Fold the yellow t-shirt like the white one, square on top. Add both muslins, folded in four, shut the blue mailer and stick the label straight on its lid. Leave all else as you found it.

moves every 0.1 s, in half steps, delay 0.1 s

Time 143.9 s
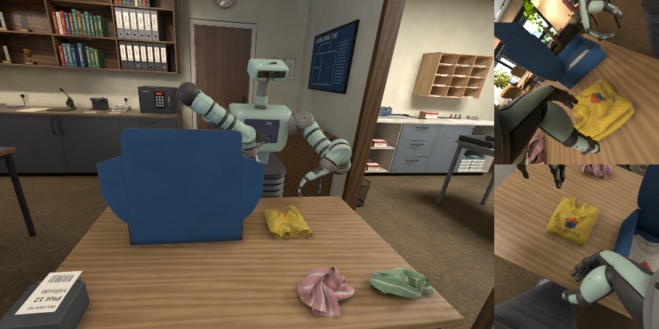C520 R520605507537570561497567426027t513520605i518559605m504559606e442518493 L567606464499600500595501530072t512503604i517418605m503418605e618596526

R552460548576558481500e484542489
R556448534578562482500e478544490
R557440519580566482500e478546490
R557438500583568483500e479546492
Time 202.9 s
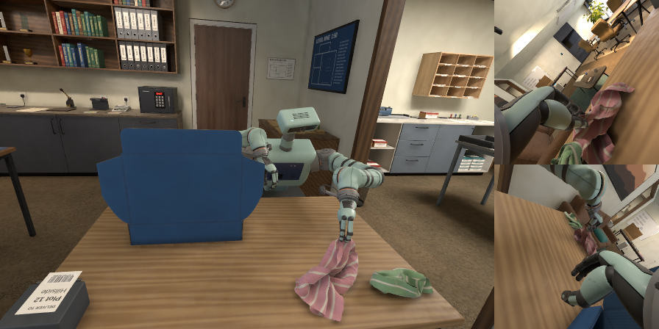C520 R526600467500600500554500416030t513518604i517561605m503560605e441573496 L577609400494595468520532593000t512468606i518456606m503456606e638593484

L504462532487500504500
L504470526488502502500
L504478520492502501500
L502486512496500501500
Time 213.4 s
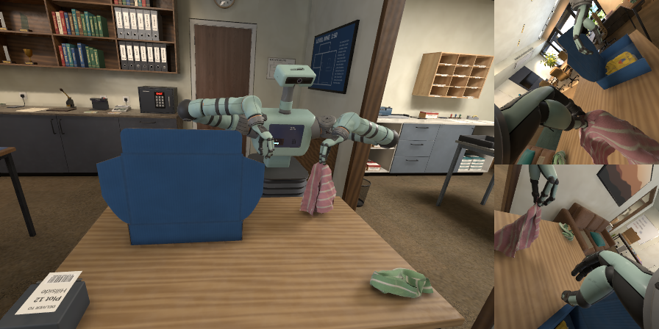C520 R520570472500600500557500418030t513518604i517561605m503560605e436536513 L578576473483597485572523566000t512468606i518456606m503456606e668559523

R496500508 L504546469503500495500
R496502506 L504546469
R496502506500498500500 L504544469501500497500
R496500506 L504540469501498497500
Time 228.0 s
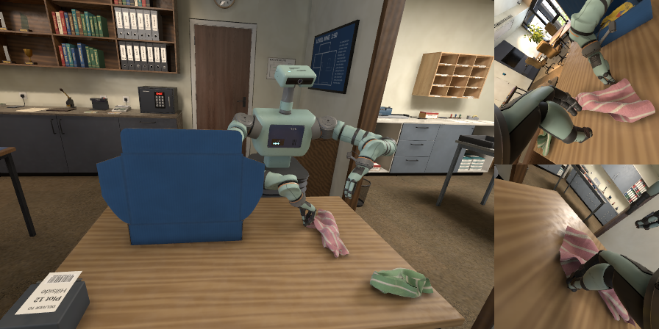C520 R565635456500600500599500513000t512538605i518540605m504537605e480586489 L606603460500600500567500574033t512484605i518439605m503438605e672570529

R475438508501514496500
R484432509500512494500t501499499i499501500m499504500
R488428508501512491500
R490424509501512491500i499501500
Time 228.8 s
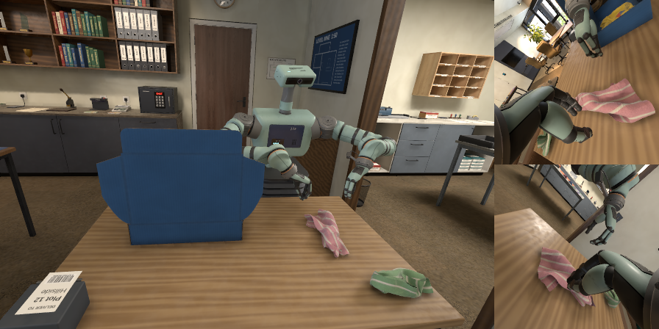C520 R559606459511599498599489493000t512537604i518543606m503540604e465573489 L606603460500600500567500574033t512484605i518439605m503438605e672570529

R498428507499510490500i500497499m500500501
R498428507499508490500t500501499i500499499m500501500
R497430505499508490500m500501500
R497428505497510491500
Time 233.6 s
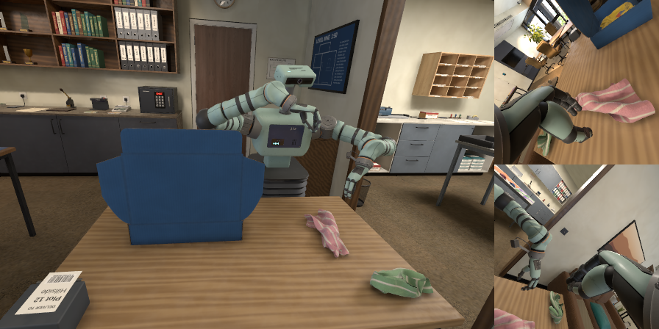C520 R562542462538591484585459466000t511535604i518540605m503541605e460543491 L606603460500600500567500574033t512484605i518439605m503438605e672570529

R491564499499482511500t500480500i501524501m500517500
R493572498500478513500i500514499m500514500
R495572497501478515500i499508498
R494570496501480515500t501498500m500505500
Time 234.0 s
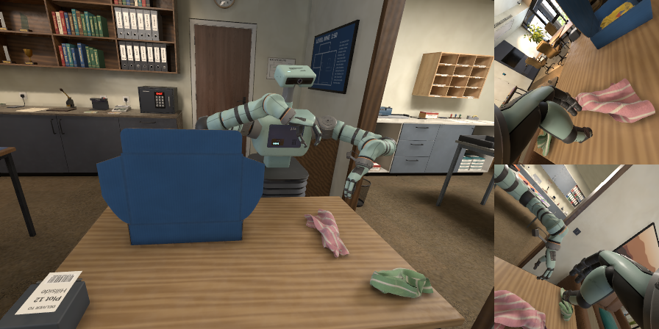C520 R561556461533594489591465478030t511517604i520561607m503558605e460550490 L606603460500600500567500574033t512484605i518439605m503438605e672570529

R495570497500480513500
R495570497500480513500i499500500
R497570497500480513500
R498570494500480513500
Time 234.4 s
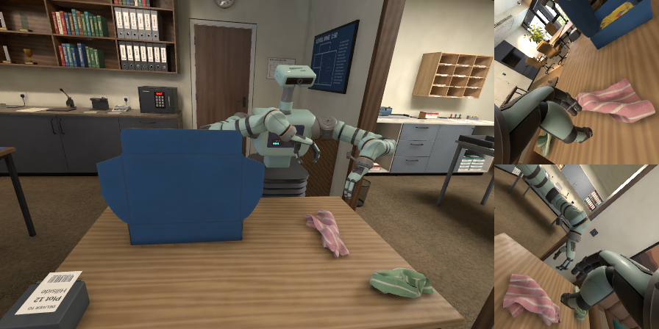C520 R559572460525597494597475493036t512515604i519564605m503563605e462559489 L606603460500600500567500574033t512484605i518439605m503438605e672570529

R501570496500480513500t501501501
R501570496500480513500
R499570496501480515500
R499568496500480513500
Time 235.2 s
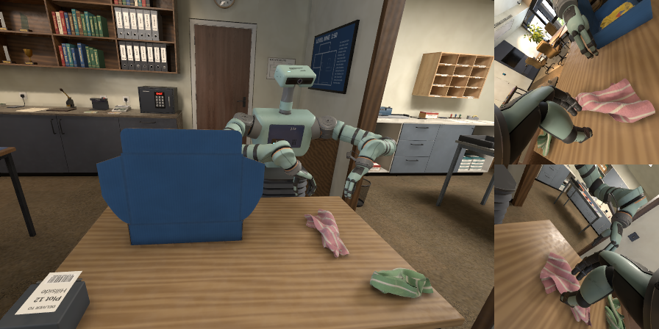C520 R559605457506600500597494524035t513516605i518563606m503563605e472573487 L606603460500600500567500574033t512484605i518439605m503438605e672570529

R504568494499482509500
R509568495497484505500
R513566496499486503500
R511554496500488500500
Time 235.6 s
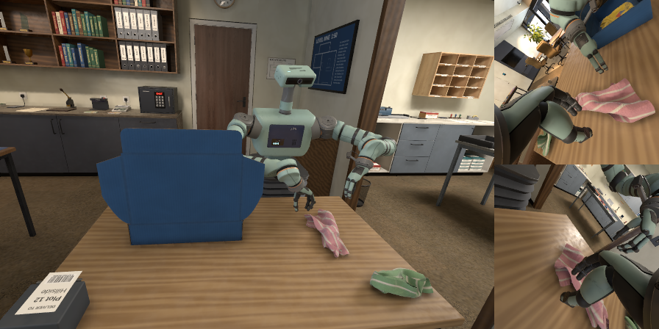C520 R560621456500600500593500537035t513516605i518563606m503563605e480579486 L606603460500600500567500574033t512484605i518439605m503438605e672570529

R509536497498492501500
R506516500
R501502502
R499498503499500498500
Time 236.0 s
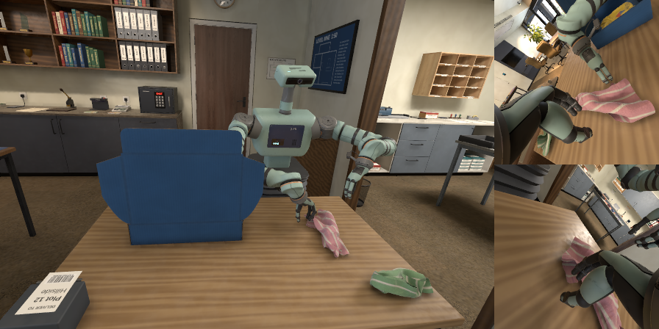C520 R563630455499600500590501543035t513516605i518563606m503563605e486584487 L606603460500600500567500574033t512484605i518439605m503438605e672570529

hold
hold
hold
hold
R499500504
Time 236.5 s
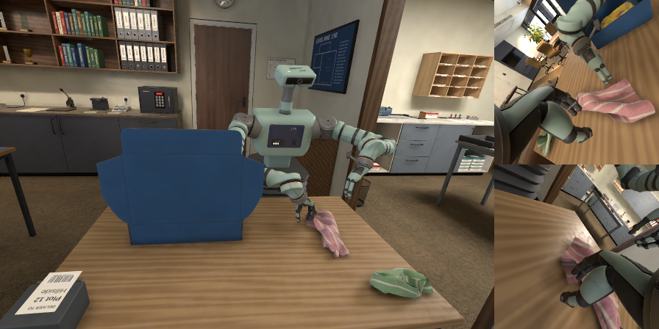C520 R563630455500600500590500543035t513516605i518563606m503563605e485584487 L606603460500600500567500574033t512484605i518439605m503438605e672570529

R501504504
R506510504
R511514507
R513514508
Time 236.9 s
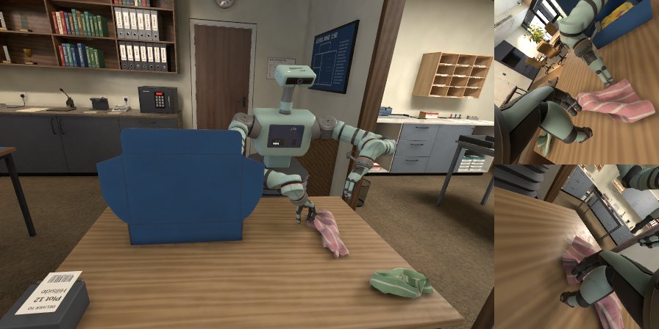C520 R564632455500600500590500543035t513516605i518563606m503563605e486585487 L606603460500600500567500574033t512484605i518439605m503438605e672570529

R513510506500500500500
R513508508
R514506510
R511504509
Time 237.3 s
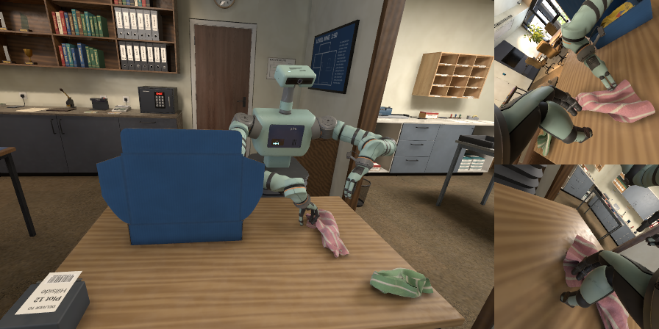C520 R567635456500600500590500543035t513516605i518563606m503563605e489587488 L606603460500600500567500574033t512484605i518439605m503438605e672570529

R508502506
hold
R501498502
hold
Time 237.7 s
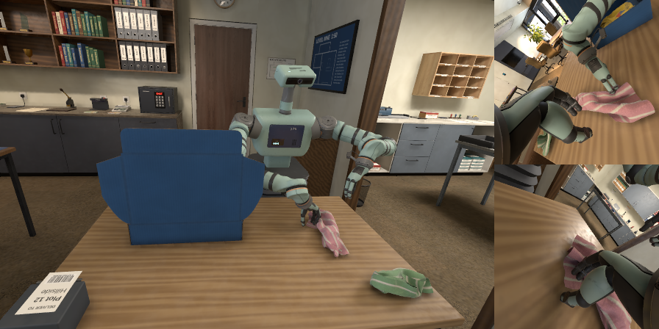C520 R569636457500600500590500543035t513516605i518563606m503563605e491588488 L606603460500600500567500574033t512484605i518439605m503438605e672570529

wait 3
R497496503
hold
R498496501
R498496501
hold
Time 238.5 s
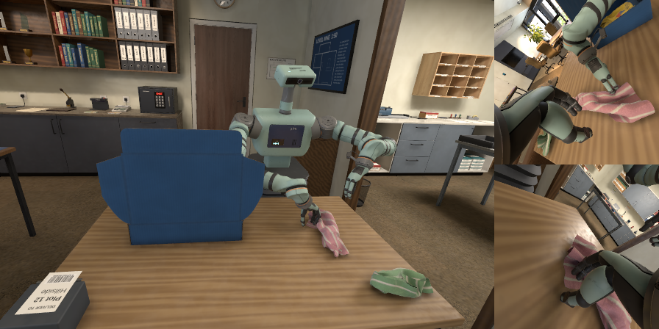C520 R569636457500600500590500543035t513516605i518563606m503563605e491588488 L606603460500600500567500574033t512484605i518439605m503438605e672570529

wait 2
R499500503
R499502503
R499502503
R497502503
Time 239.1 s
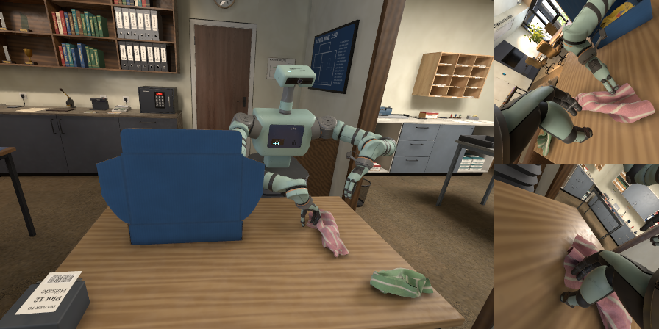C520 R569637457500600500590500543035t513516605i518563606m503563605e491588488 L606603460500600500567500574033t512484605i518439605m503438605e672570529

R497502503
R499502503
R499504503i500499500
hold
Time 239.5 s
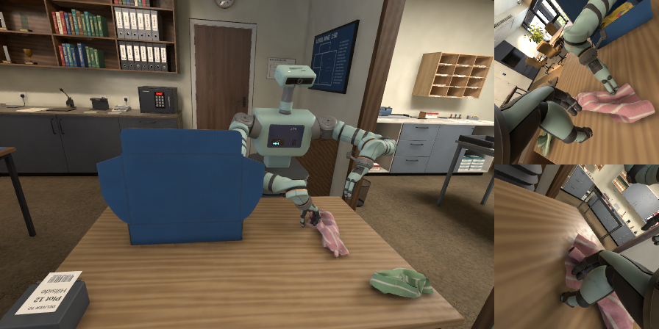C520 R569638457500600500590500543035t513516605i518563606m503563605e491588488 L606603460500600500567500574033t512484605i518439605m503438605e672570529

Rt500501499
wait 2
Rt500505500i500494500m500495500
R499502503t500504500
R501502504
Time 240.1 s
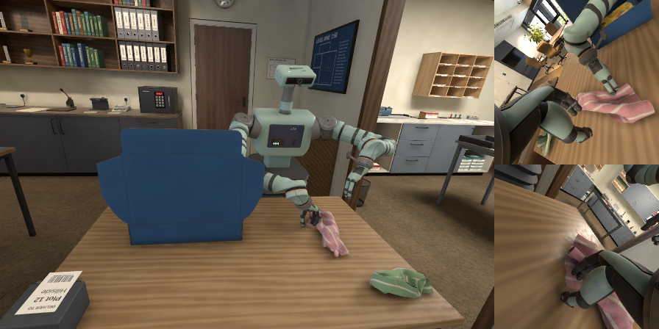C520 R569638457500600500590500543032t513517604i518562606m503562605e491588489 L606603460500600500567500574033t512484605i518439605m503438605e672570529

R501504504t500503500i500494500m500495500
R501502502t500503500i500494500m500495500
R501502502t500503500i500494500m500495500
R501504504t500503500i500493499m500495500
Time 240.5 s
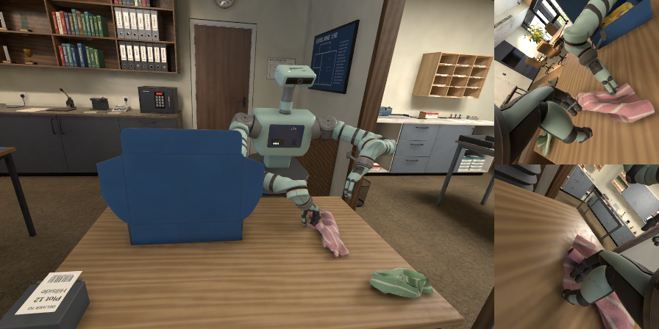C520 R570638458500600500590500543022t513521604i518556606m503555605e492588488 L606603460500600500567500574033t512484605i518439605m503438605e672570529

R501502504t500504500i500494499m500495500
R501502504i500494500m500495500
R501502504t500504500m500495500
R501502504t500504500i500496500m500495500
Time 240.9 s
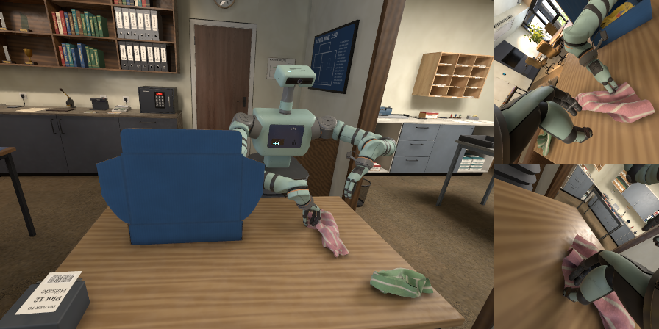C520 R571638458500600500590500543013t513524604i518549605m503549605e492588488 L606603460500600500567500574033t512484605i518439605m503438605e672570529

R501502504t500504500i500495500m500495500
R499504504t500504500i500495500m500495500
Rt500505500i500495500m500495500
Rt500505500i500495499m500495500
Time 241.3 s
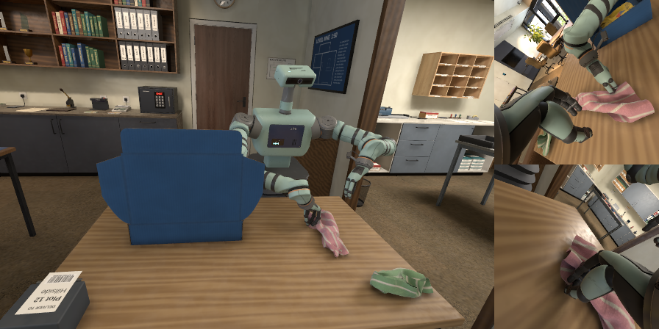C520 R572638458500600500590500543003t513528604i518544606m503544605e493588488 L606603460500600500567500574033t512484605i518439605m503438605e672570529

Rt500506500i500495498m500495500
Rt500506500m500497500
Rt500507500
R499504503t500507498i499497499m500498499
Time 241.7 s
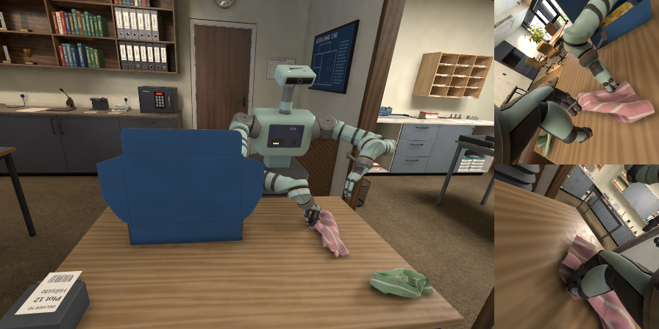C520 R571638458500600500590500543000t513531605i519541605m503538605e492588488 L606603460500600500567500574033t512484605i518439605m503438605e672570529

Rt501515495i498491497m501496498
Rt502522490i497486493m501493496
Rt503524489i497485493
Rt503521490
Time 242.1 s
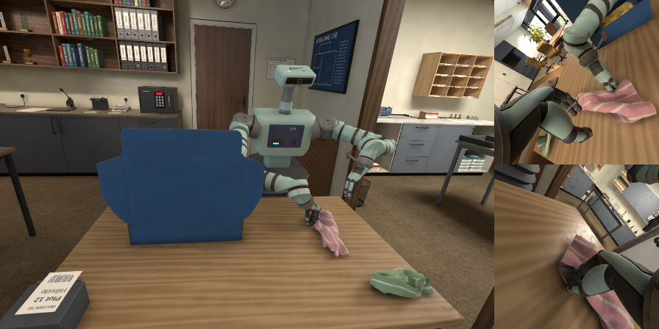C520 R571638458500600500590500543000t512535605i518539604m504537605e492588488 L606603460500600500567500574033t512484605i518439605m503438605e672570529

hold
R496494501500502500500t503518492
R492490501500504500500
R489482499502506499500
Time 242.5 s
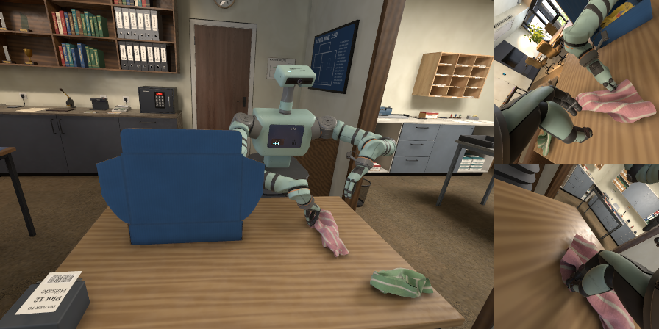C520 R571638458500600500591500543000t512538604i519537604m505537605e492588488 L606603460500600500567500574033t512484605i518439605m503438605e672570529

R485472499502508499500
R483464499500510500500
R484462501500510500500
R485464501500512500500
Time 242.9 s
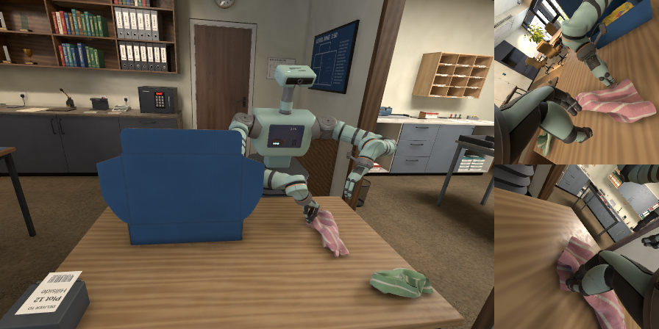C520 R568633458500600500593500537000t512538604i519537604m505537605e488586488 L606603460500600500567500574033t512484605i518439605m503438605e672570529

R485464501500512500500
R489466504500510500500t501500500i499503501m499504500
R491474505500508500500
R492482503i499501500
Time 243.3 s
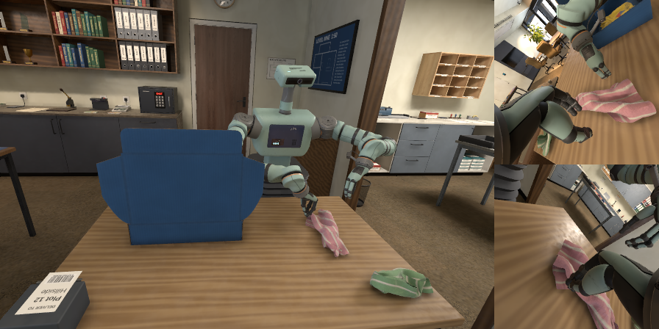C520 R566625458500600500596500529000t512538604i519538604m505537605e482583487 L606603460500600500567500574033t512484605i518439605m503438605e672570529

Rt501503498i499496498m499501500
R499496503t500501499i500498499m499501500
hold
Rm499502501
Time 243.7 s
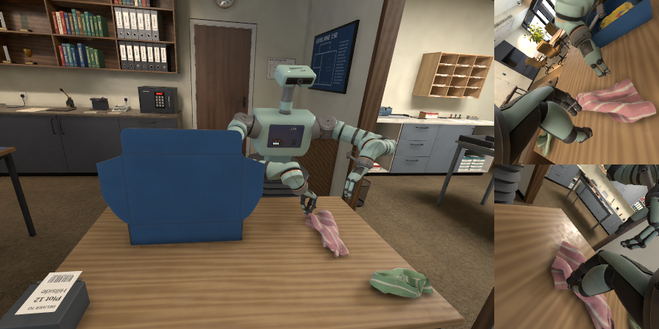C520 R565623458500600500596500527000t512537603i518542605m503540604e481582487 L606603460500600500567500574033t512484605i518439605m503438605e672570529

R499500503t500498500i500501500m499504501
R496504501501500497500t500489501i501509502m499511502
R496510499t500480501i502518501m499520502
R493516498501498496500t500479501i500520501m500515501
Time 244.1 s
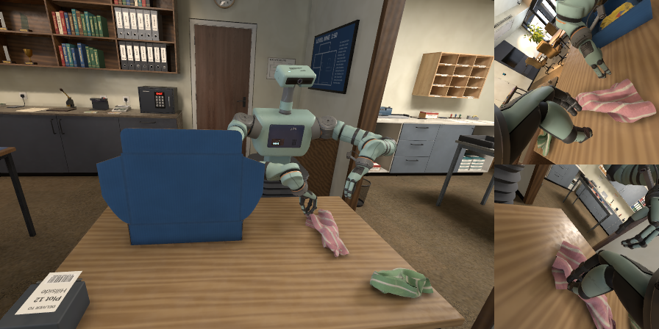C520 R565624458501600501596499527001t511533604i519546606m502546605e481582487 L606603460500600500567500574033t512484605i518439605m503438605e672570529

R494520500501498496500t500485500i499514499m501514500
R496518501501498496500t501493500
R498518501501498496500
R498518501501498496500
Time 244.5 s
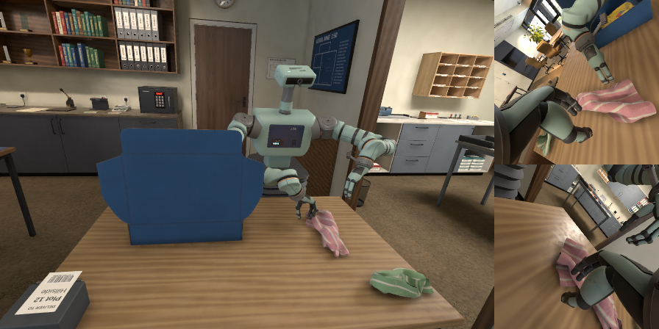C520 R564629457504600502596496529035t512515604i519563606m503562606e481586488 L606603460500600500567500574033t512484605i518439605m503438605e672570529

R501518502t501501500i499500499m501500499
R504518505
R508516506i499499500
R513508506
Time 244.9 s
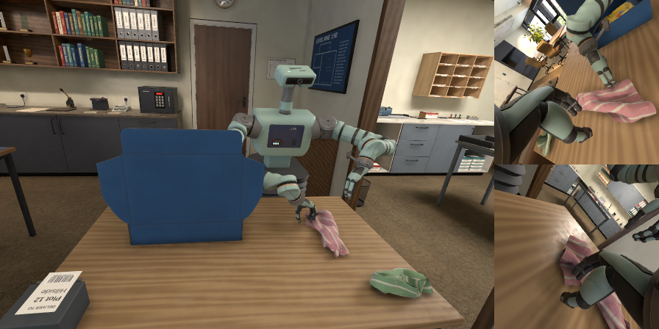C520 R565634457505600502595494529034t513516604i518563605m504563605e482589490 L606603460500600500567500574033t512484605i518439605m503438605e672570529

R517502507
R520500508
R520500508
R520500508
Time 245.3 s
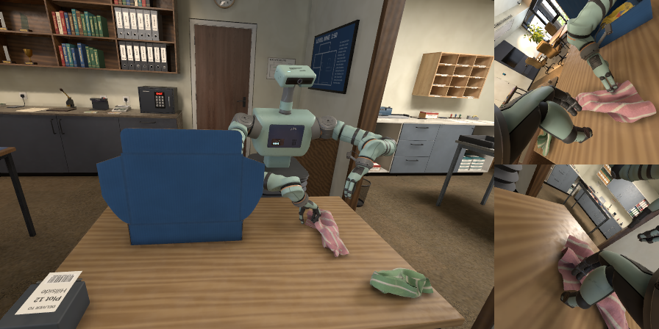C520 R569635459505600502595494529034t513516604i517562605m504563605e485590490 L606603460500600500567500574033t512484605i518439605m503438605e672570529

R515502508
R510504505
R503504503
hold
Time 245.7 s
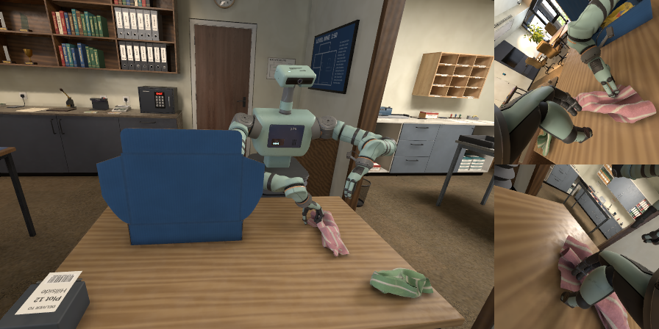C520 R572636459505600502595495529034t513516604i517562605m504563605e488590490 L606603460500600500567500574033t512484605i518439605m503438605e672570529

R499498503
hold
R499496503
hold
R499496504
R501498508500502500500
R503498509500504500500
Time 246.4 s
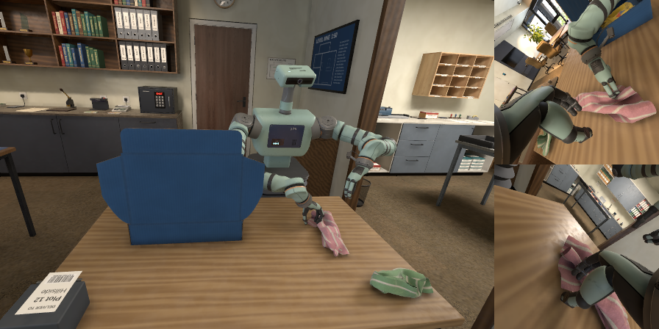C520 R573636460505600502596494529034t513516604i517562605m504563605e488591490 L606603460500600500567500574033t512484605i518439605m503438605e672570529

R504498511498506501500
hold
R499496504500502500500
hold
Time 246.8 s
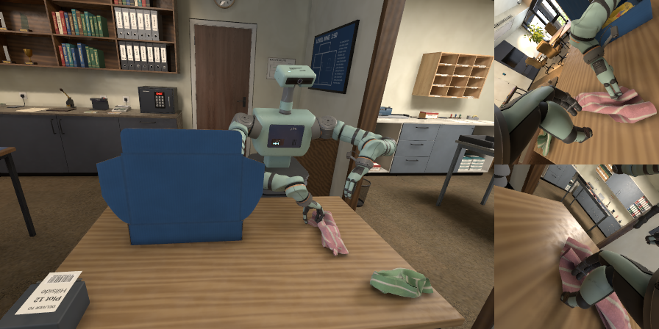C520 R573637461505600501596495526034t513516604i517562605m504563605e487591490 L606603460500600500567500574033t512484605i518439605m503438605e672570529

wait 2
R499500503
R499502503
R499504503
R499504503
